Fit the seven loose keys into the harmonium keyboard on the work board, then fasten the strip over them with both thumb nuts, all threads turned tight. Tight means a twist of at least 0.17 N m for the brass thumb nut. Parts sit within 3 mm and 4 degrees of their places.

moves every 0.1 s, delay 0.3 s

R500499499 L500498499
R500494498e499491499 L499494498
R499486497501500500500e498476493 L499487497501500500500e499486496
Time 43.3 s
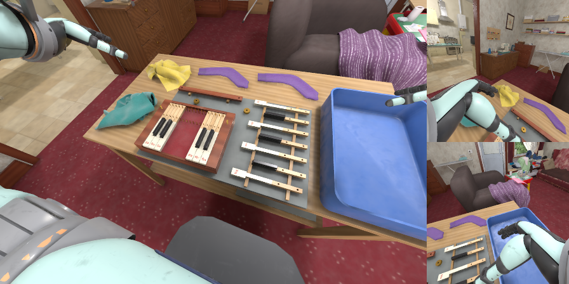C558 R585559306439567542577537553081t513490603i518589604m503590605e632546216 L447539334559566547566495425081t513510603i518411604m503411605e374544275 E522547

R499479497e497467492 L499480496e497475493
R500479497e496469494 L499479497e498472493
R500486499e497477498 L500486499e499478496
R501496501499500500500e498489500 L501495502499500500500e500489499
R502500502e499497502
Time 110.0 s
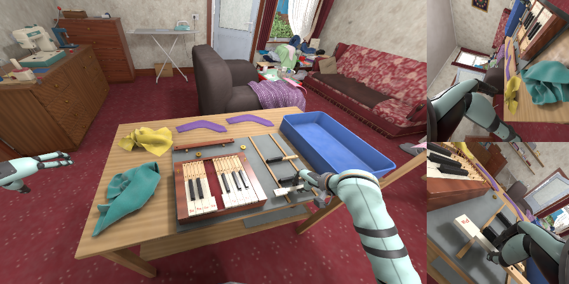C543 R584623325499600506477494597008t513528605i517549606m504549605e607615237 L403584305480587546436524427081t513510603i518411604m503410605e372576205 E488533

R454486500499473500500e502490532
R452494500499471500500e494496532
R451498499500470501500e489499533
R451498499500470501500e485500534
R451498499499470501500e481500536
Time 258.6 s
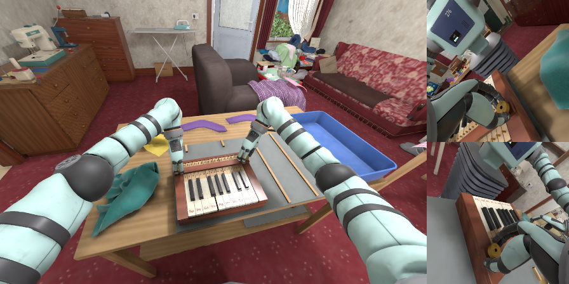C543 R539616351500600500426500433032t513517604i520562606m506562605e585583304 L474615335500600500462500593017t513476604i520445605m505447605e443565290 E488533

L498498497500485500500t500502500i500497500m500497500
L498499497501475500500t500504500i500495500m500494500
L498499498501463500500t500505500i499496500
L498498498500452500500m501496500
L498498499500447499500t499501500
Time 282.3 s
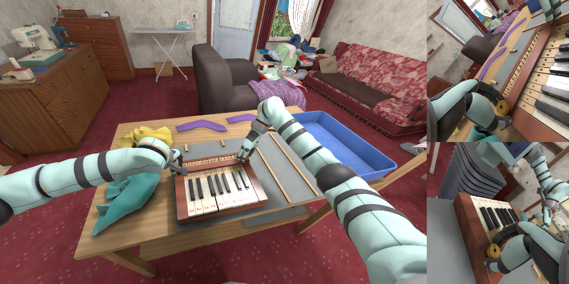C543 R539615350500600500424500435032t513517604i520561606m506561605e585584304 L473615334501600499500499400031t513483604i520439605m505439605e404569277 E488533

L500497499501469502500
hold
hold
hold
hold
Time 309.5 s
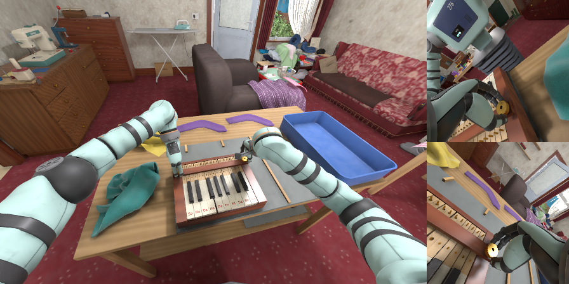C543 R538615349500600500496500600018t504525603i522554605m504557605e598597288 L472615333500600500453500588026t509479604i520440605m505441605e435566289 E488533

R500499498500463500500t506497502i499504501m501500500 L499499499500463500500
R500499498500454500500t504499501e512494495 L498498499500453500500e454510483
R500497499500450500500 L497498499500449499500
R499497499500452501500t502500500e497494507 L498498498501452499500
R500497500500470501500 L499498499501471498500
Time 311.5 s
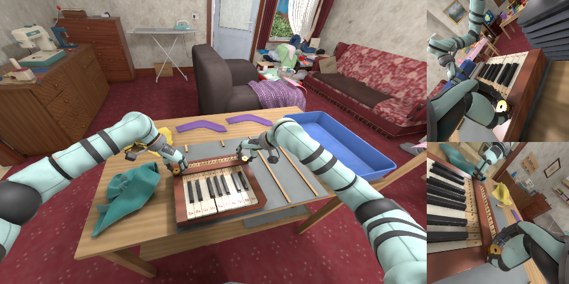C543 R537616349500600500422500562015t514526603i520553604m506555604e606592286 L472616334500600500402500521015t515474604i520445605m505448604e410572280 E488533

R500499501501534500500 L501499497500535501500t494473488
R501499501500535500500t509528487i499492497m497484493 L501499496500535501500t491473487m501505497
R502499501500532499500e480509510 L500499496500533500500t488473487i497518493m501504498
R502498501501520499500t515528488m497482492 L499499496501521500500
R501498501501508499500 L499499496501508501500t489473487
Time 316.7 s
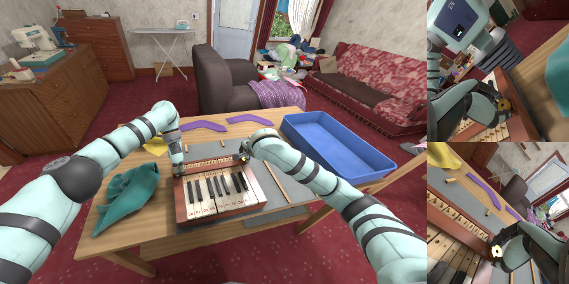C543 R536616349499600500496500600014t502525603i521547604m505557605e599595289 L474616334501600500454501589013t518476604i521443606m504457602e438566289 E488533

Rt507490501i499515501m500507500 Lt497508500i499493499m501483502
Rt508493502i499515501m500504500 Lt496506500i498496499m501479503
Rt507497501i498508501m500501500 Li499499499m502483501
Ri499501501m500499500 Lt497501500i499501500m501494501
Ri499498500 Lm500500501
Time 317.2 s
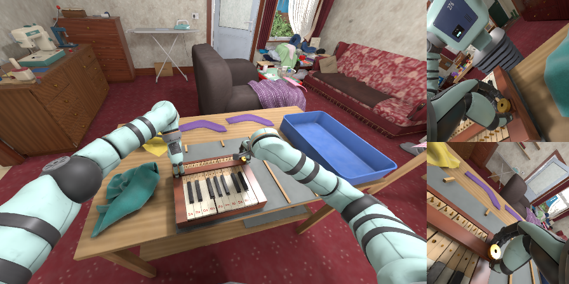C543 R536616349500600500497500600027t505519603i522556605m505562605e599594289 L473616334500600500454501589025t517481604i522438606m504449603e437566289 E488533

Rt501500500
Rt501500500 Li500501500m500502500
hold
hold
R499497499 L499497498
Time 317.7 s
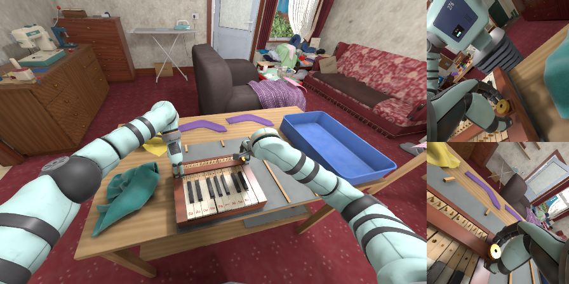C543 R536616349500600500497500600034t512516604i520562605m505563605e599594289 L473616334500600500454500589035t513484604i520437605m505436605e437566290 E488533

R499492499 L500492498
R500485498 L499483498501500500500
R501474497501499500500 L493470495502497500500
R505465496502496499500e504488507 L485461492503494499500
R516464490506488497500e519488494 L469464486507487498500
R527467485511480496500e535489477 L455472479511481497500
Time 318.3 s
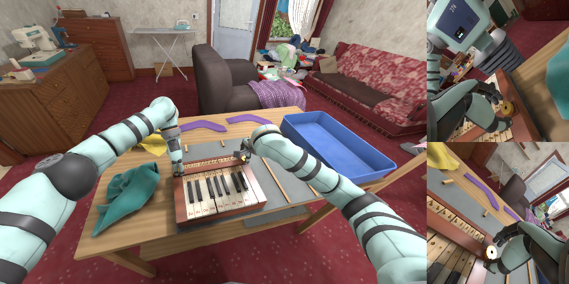C543 R537612349500600500497500600034t512516604i520562605m505563605e599593290 L473611333500600501454499589035t513484604i520437605m505437605e436564290 E488533

R533472482513477496500e541492464 L449477476512478497500
R535478482513476496500e538496457 L448480475512477497500
R533482484513477496500 L450482477511478497500
R529484486511480496500 L455485480510481497500
R522488490508486497500 L466489485507486498500
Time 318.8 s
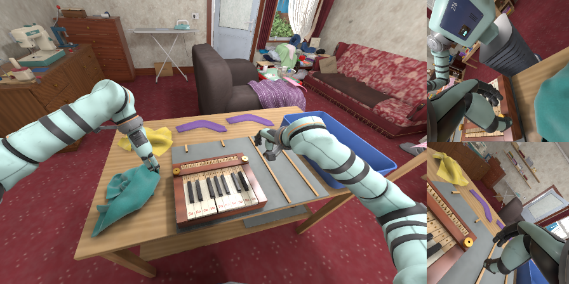C543 R550595343502598518466484593034t512516604i520562605m505563605e613587282 L453595325500598520429487569035t513484604i520437605m505437605e403561278 E488533

R514492494506491498500 L477492491505490499500
R507496498 L488496496502495499500
R503499499500499499500 L496498498
hold
hold
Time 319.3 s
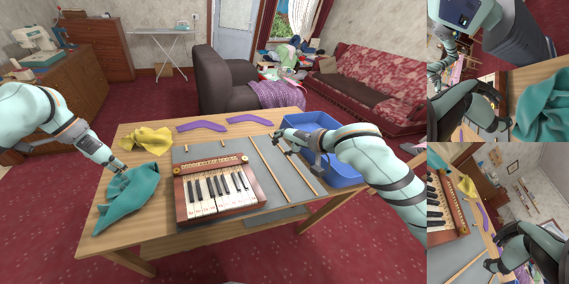C543 R561589339499594534441472576034t512516604i520562605m505563605e625587264 L434589318496594535412481543035t513484604i520437605m505437605e381561257 E488533

hold
hold
R500498499
hold
hold
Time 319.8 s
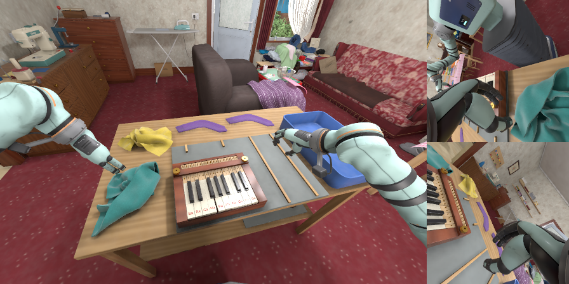C543 R562589339500594534441473576034t512516604i520562605m505563605e625586263 L434589318497594534412481543035t513484604i520437605m505437605e380561255 E488533

hold
hold
hold
hold
hold
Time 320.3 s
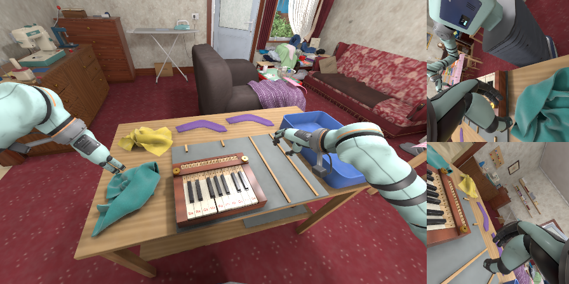C543 R562589339500594534441473576034t512516604i520562605m505563605e625586263 L434589318497594534412481543035t513484604i520437605m505437605e380560255 E488533

done
